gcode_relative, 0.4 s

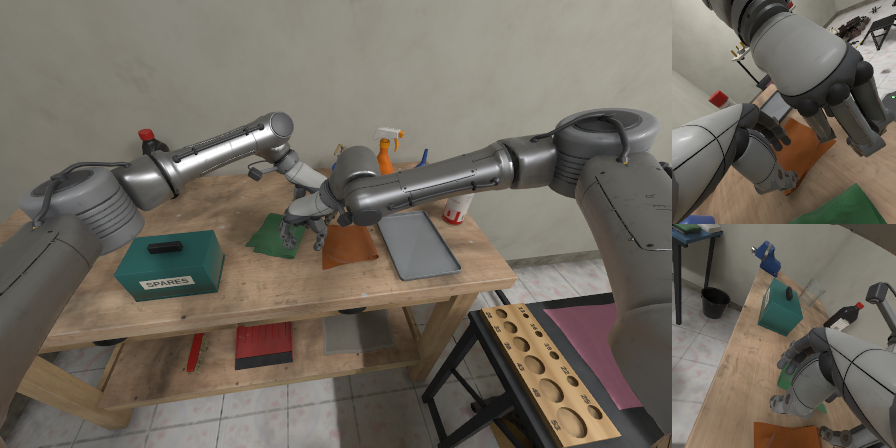R 585 -1 270, 1 3 -100, 34 94 3, 42, tips 14 22 134, 26 80 136, 7 80 135, -11 44 72. L 680 -36 270, -1 -3 -100, 33 94 -3, 41, tips 14 -22 134, 26 -80 136, 7 -79 135, -11 -43 71. Base. Head -8 42. Camera 136 -14 735, 73 -10 -67, -14 -99 0

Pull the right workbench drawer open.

T1 G91 G1 X2.1 Y0.2 Z-1.5 A0.0 B0.1 C0.0 S41.8
T2 G91 G1 X2.0 Y0.3 Z-1.5 A0.0 B0.0 C0.0 S41.0
M100 (base) -34.5 -18.9 0.1
